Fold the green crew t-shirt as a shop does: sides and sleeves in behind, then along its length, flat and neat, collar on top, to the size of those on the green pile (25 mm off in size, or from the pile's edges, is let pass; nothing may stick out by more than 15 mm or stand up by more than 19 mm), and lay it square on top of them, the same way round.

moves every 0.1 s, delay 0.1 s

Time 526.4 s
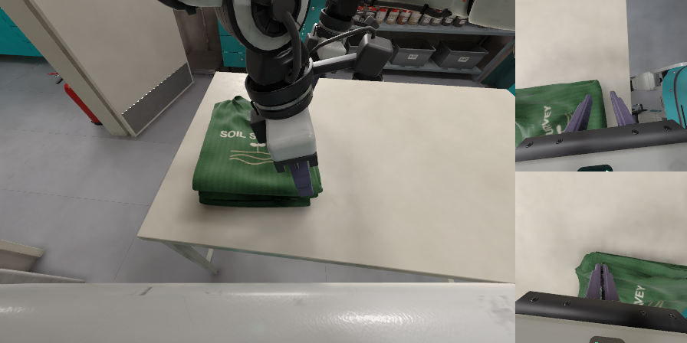C555 R531584367482598500499500400004e573512298 L519573296532595499499500400047e435473275 E500555

L479494503500500502500
L478497504500500502500
L476499504499500503500
L474500503500500503500
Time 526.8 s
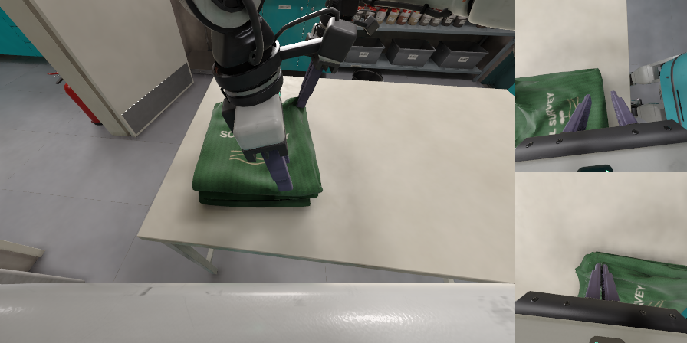C555 R531584367482598500499500400004e573512298 L509572298529596499499499400047e428472273 E500555

L473500503500500503500
R500500500500500499500 L471500503500500503500
L470500504500500503503
L470500503500500503500
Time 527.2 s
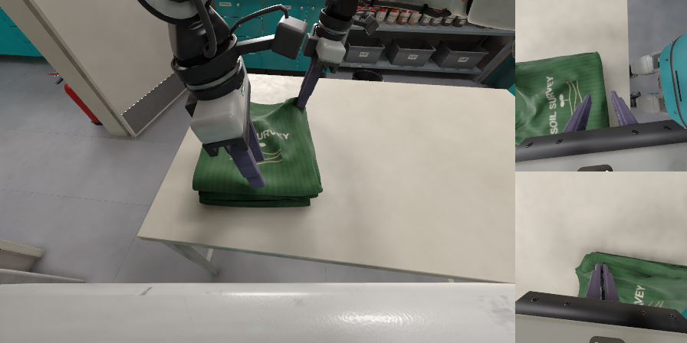C555 R531584367483599500499500400004e573512298 L496572300525597499499499400047e419472270 E500555

L472500503500500503500
L473500502500500503500
L474500502500500503500
L476501502500500503500
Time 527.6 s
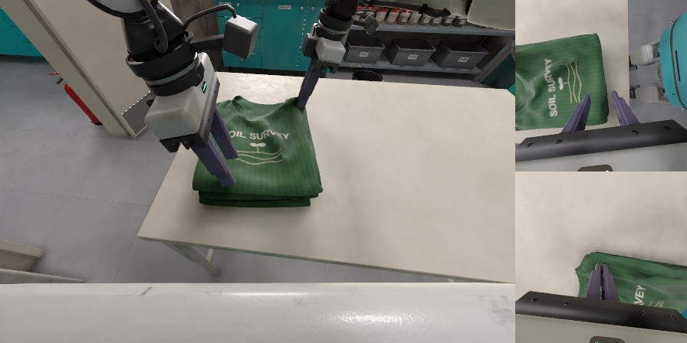C555 R531584367483599500499500400004e573512298 L484572301521598499499500400050e411473267 E500555

L477503502e482508499
L478505502500500502500e479512502
R500500500 L480507503500500502500e484511502
L483507502500500502500e486510502
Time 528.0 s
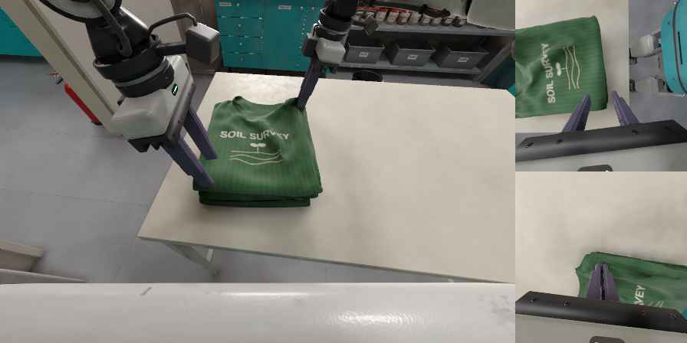C555 R531584367483599500499500400004e573512298 L474574302519598499499499400050e403477267 E500555

L487507501e486512503
L490508500500500501500e491509502
L493507500e496505501
L497505500
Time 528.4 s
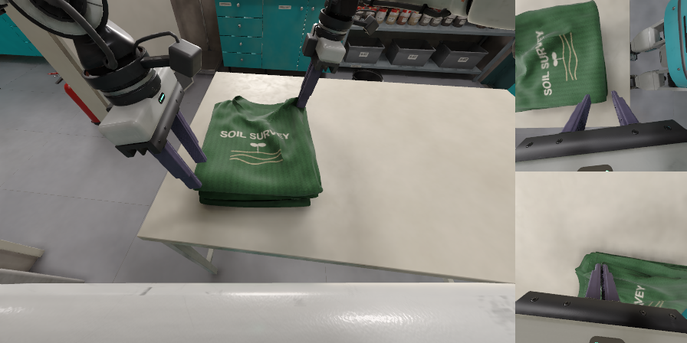C555 R531584367483599500499500400004e573512298 L469577302517598499499499400050e398481267 E500555

L498504500
L499503500
hold
hold
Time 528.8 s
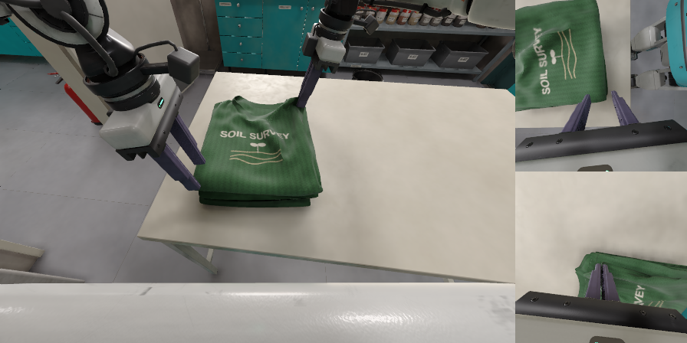C555 R531584367483599500499500400004e573512298 L469578302517598499499499400050e398481268 E500555

hold
L500502499500500500494
L500505497501500500488
L500508495
L500508495500500500485
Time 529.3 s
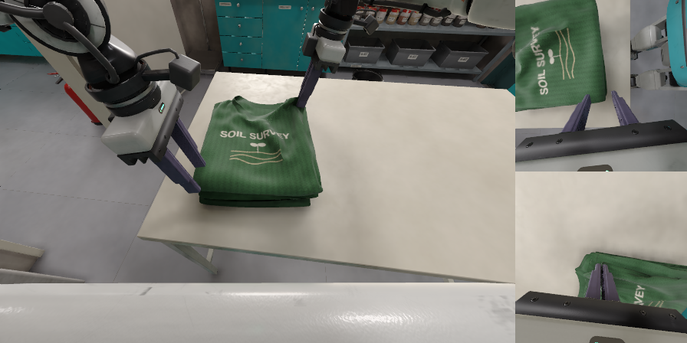C555 R531584367483599500499500400004e573512298 L469580301517599500499500400039e398481268 E500555

L500509496
L500510497
L500510497
L500510498
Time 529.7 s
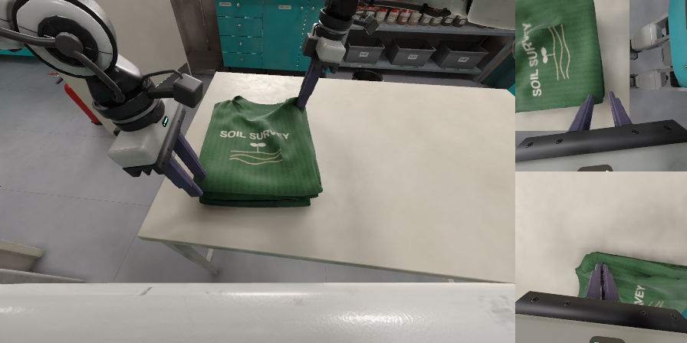C555 R531584367483599500499500400004e573512298 L469584299517599500499500400035e398482269 E500555

L500509499
L500508500
L499506500
L500504500
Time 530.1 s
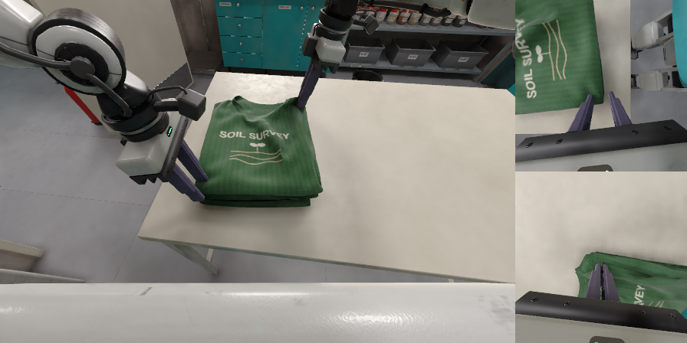C555 R531584367483599500499500400004e573512298 L468588299517599500499500400035e399482271 E500555

L500502500
hold
L500500500500500500494
hold
hold
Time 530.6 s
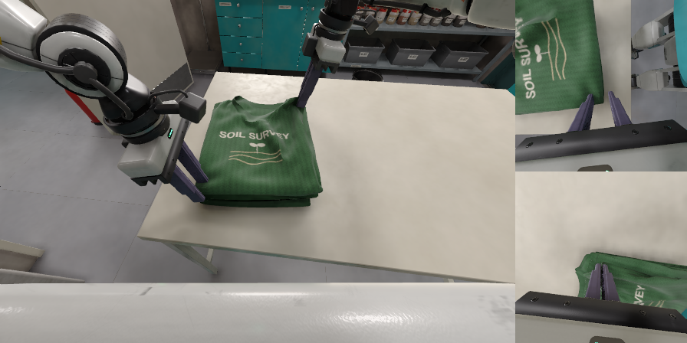C555 R531584367483599500499500400004e573512298 L469588299517599500499500400035e400482271 E500555

hold
L500501500500500500494
L500501501
L500500502500500500493
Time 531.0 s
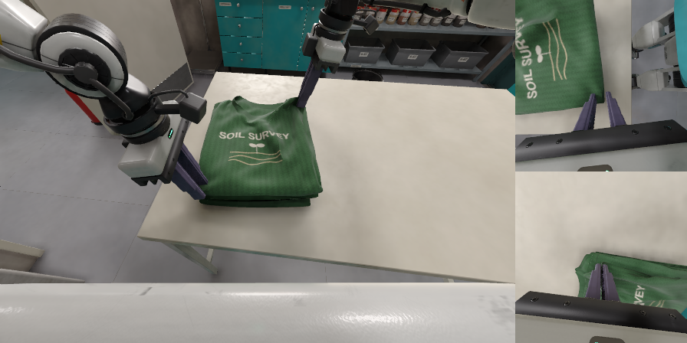C555 R531584367483599500499500400004e573512298 L469588299517599500499500400024e400482271 E500555

L500500503
L500500503500500500494
L500500503
L500500504500500500495
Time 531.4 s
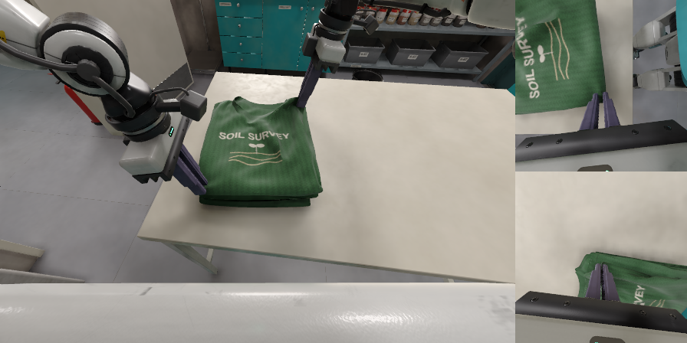C555 R531584367483599500499500400004e573512298 L469588301517599500499500400011e400483271 E500555

L500500504
L500500503
L500500502
L500501502
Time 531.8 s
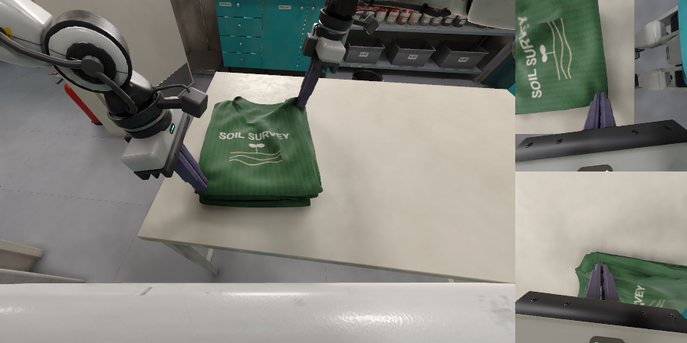C555 R531584367483599500499500400004e573512298 L469588302517599500499500400002e400483272 E500555

hold
L500500501
hold
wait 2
L501496500502500501507
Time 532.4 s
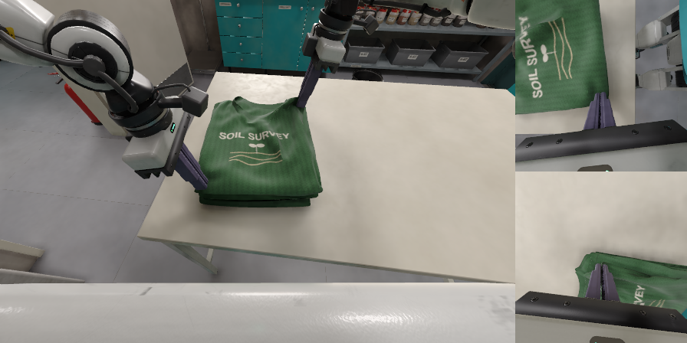C555 R531584367483599500499500400004e573512298 L469588302517599500499500400002e400483272 E500555

L501492500504500502520
L501489499506500502500
L501489497508500502531
L500491496509500503500
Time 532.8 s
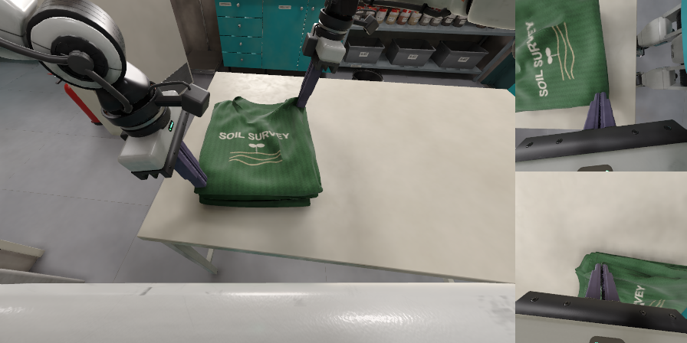C555 R531584367483599500499500400004e573512298 L469585302515599507499507400008e401480269 E500555

L500493496509499504515
L500497497508499504500
L500502497507499504500
L500507497504500502500e523486494
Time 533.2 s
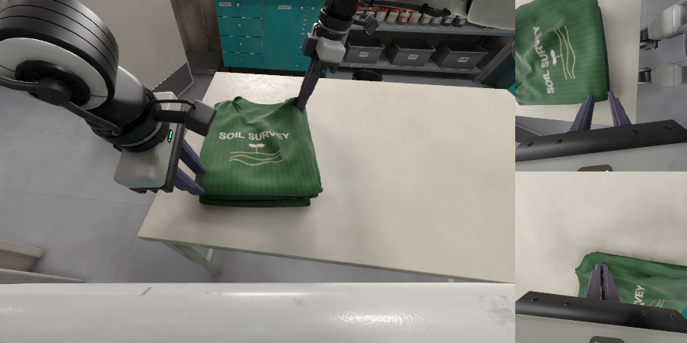C555 R531584367483599500499500400004e573512298 L469583300508597522499522402034e410470262 E500555

L500510498502500501500e525487495
L500511500e525490497
L500511500e522493498
L500508500e516496500
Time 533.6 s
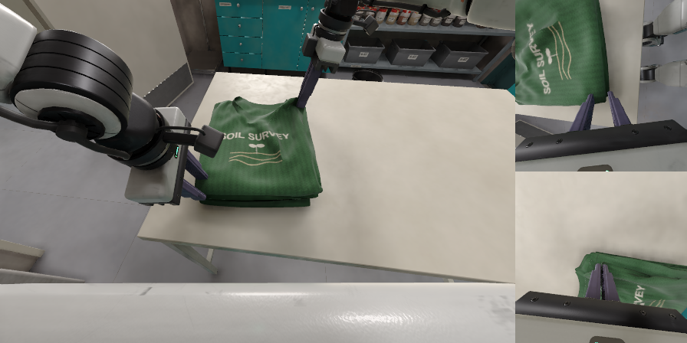C555 R531584367483599500499500400004e573512298 L469588300507597524499524403034e421466260 E500555

L500506500
L500504501
hold
hold
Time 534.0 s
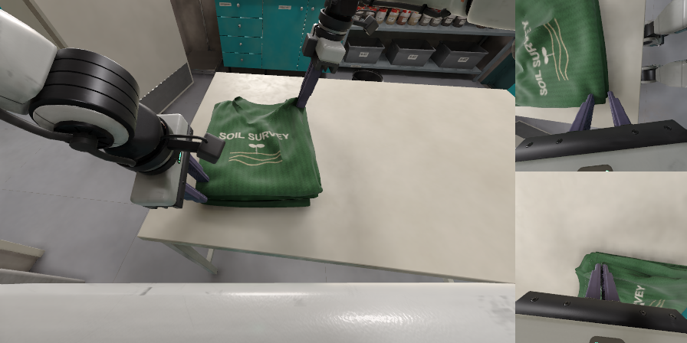C555 R531584367483599500499500400004e573512298 L469589300507597524499524403034e423465261 E500555

L500500500500500500495
hold
hold
hold
L500500500500500500495
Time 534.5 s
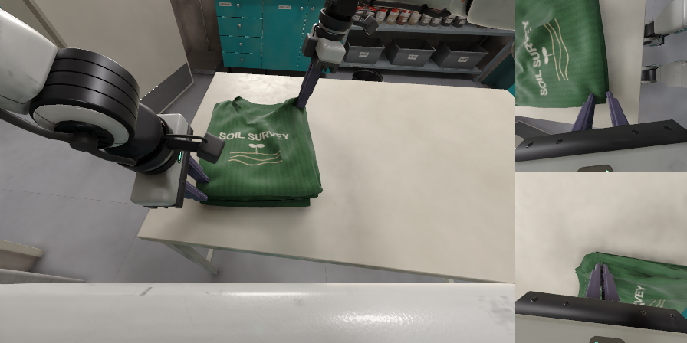C555 R531584367483599500499500400004e573512298 L469589300507597524499524403029e423465261 E500555

hold
L500500502500500500495
L500500503
L500501503500500500493
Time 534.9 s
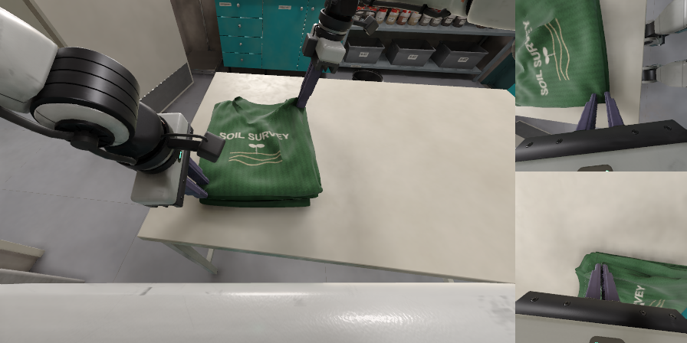C555 R531584367483599500499500400004e573512298 L469589301507597524499524403019e423465261 E500555

hold
L500500503500500500496
L500500504
L500500503500500500497
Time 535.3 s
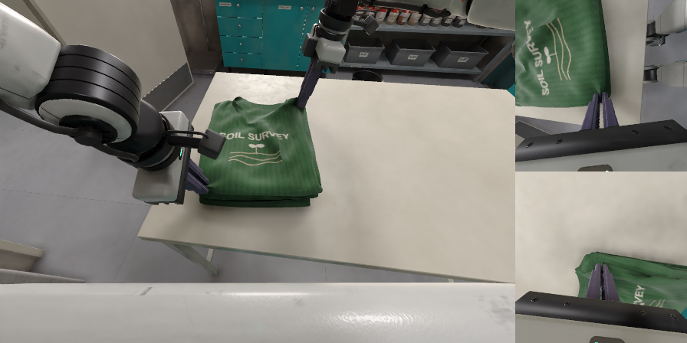C555 R531584367483599500499500400004e573512298 L469589302507597524499524403008e423466262 E500555

L500499503
L500499503
L500500502
L500500502
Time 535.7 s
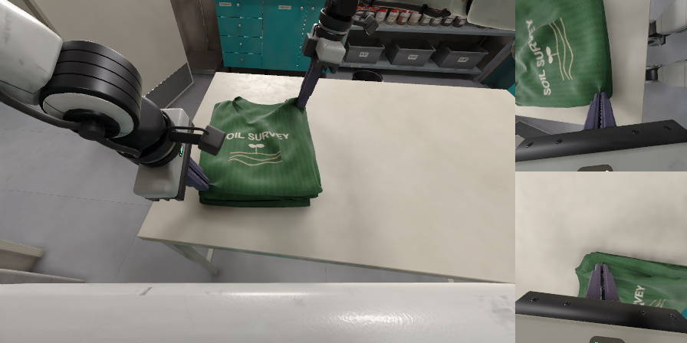C555 R531584367483599500499500400004e573512298 L469589303507597524499524403002e422466262 E500555

hold
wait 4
L500499499
L500498499
R499500500500501501500 L500498499499500499500
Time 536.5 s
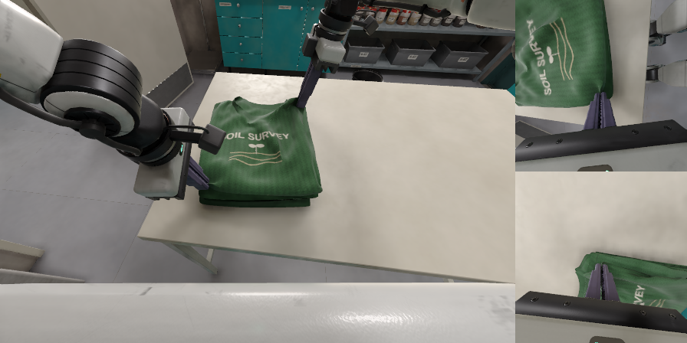C555 R531584367483599500499500400004e573512298 L469589303507597524499524403002e422466262 E500555

L500497498497501499500
R499500500 L499498497496501498500
R498500500 L499499497495500498500
R498500501 L499500496494500498500
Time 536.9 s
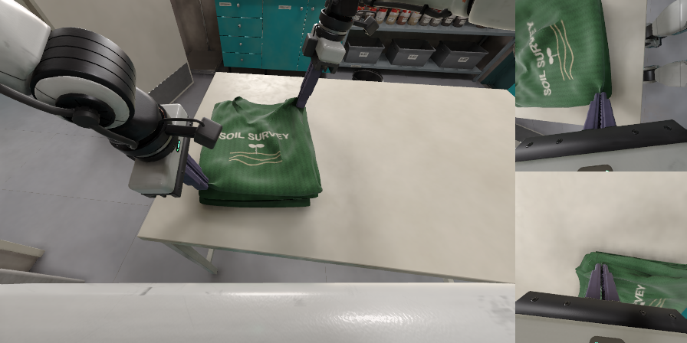C555 R530584367482598501498500400004e573512298 L469588302510598519499519402002e415469264 E500555

R499500501 L500500496494501497500
R498500500 L500500496494501497500
R498500500 L500500496495500497500
L499500496495500497500
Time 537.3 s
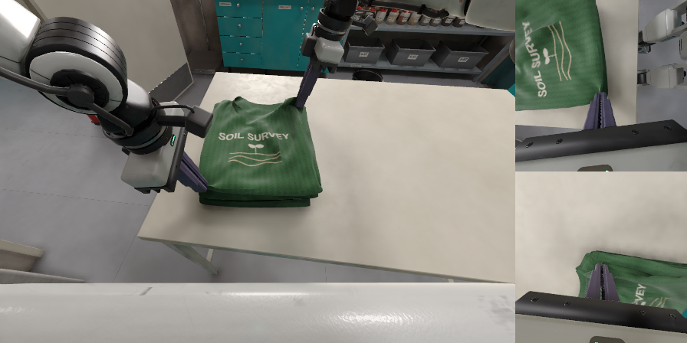C555 R530584367482598500498500400004e572512299 L469588300514599510499510401002e407474266 E500555

R499500500 L499500497495500498500
L500501498496500499500
R499500500 L500500499498500499500
L500500498
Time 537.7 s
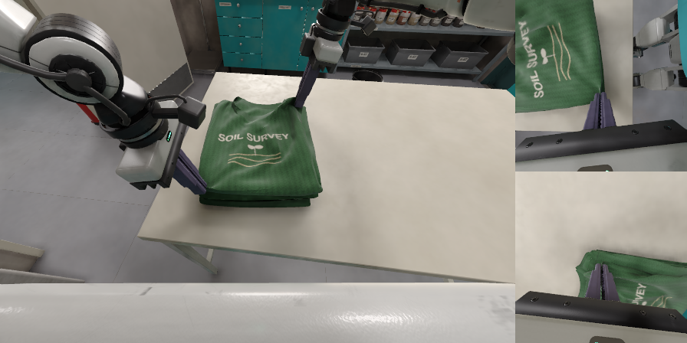C555 R529584367482598501498500400004e572512299 L469588299517599504499504400002e404477267 E500555

hold
hold
hold
L500500500499500500500
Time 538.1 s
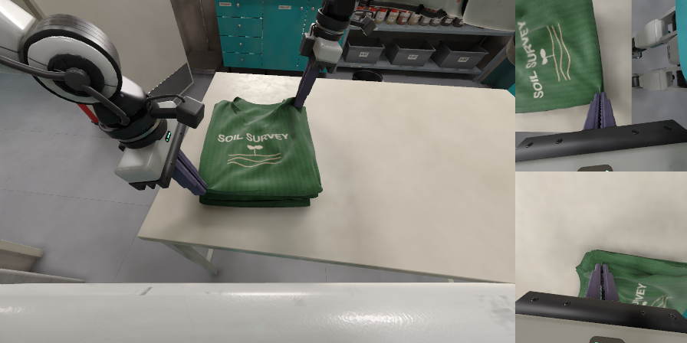C555 R529584367482598500498500400004e572512299 L469588299517598504499504400002e404477267 E500555

L499500499498500499500
L499500498498500499500
L499501497498500499500
L499501496497500498500e489509502
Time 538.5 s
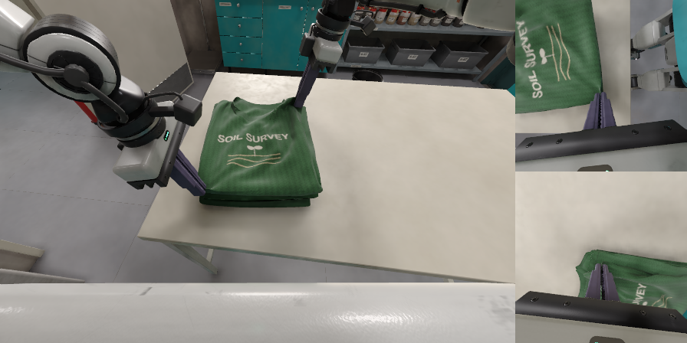C555 R529584367482598501498500400004e572512299 L468588298519598501499501400002e402478268 E500555

L498501496497500498500e485512502
L498501496498500498500e487512502
R500500500 L499501496498500499500e489510502
L500500497498500499500e493507501
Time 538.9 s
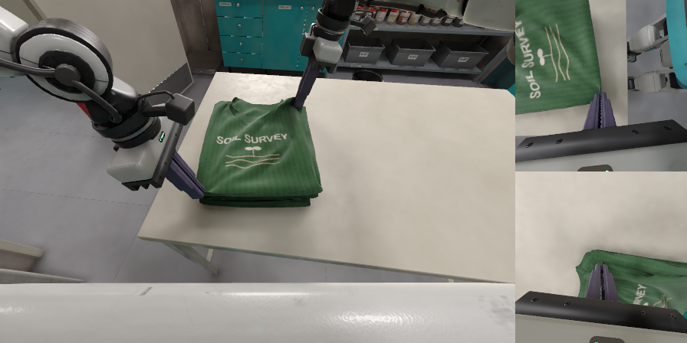C555 R529584367482598501498500400004e572512299 L468588296522598498499498400002e396483269 E500555

L499500498e497503500
L499500499499500500500e499501500
hold
hold
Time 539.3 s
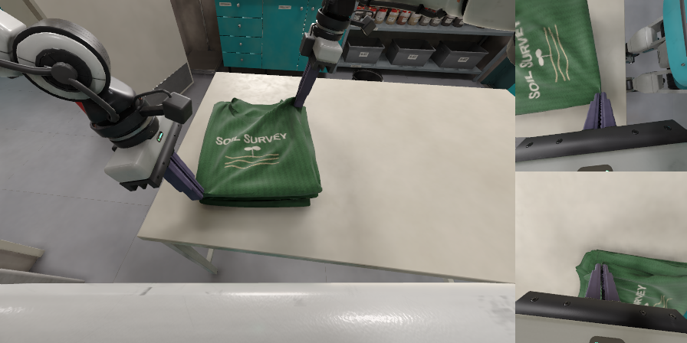C555 R529584367482598500498500400004e572512299 L468588296522597496499496400002e395484269 E500555

hold
L500500500500500500512
L500500500500500499524
L500499499
L500498498500500500534
L500495497
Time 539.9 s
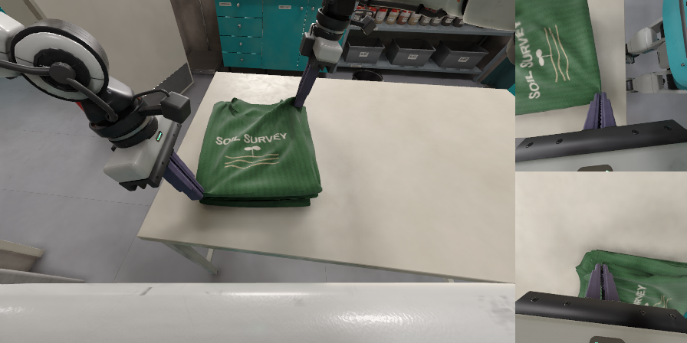C555 R529584367482598500498500400004e572512299 L468588296523597496499497400009e395484268 E500555

L500492497500500500523e494502497
L500488499
L500485502
L500483506
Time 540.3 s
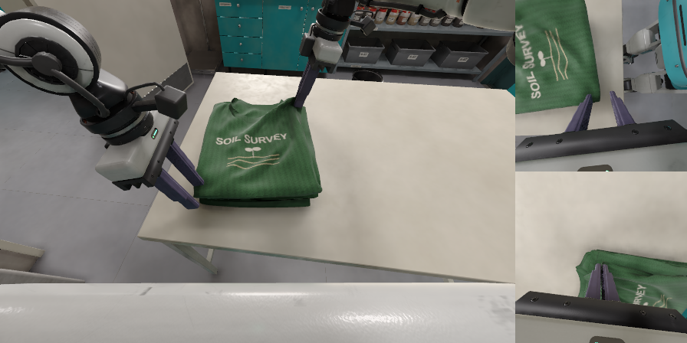C555 R529584367482598501498500400004e572512299 L468584295523597496499497400042e392485266 E500555

L500483510500500501500
L500488511
L501492511500500501503
L500493515
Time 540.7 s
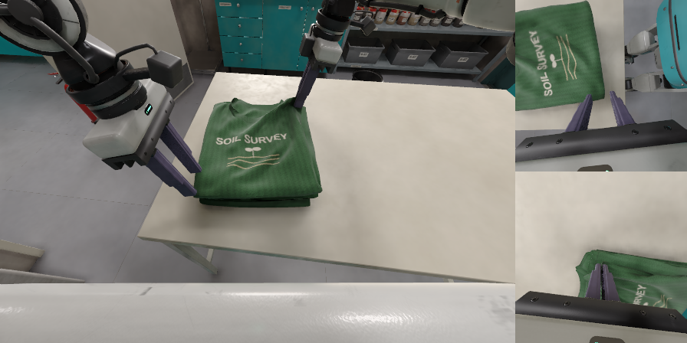C555 R529584367482598501498500400004e572512299 L468577299522598496499497400042e393484266 E500555

L500492519
L500492522501500500500
L501493524
L501494525e505506512
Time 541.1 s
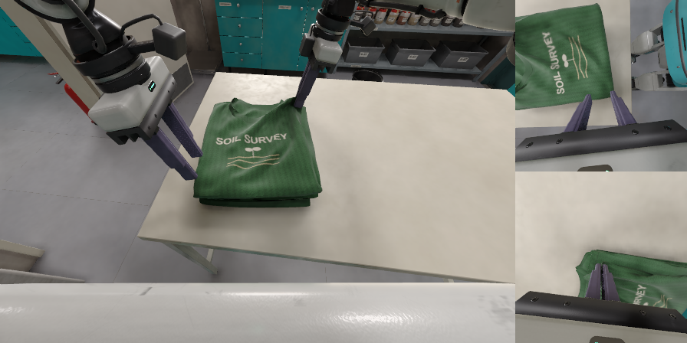C555 R529584367482598501498500400004e572512299 L468574308521598497499497400045e395484269 E500555

L500496526501500501500e504511515
L500498529
L501499531
L501499533501500501500
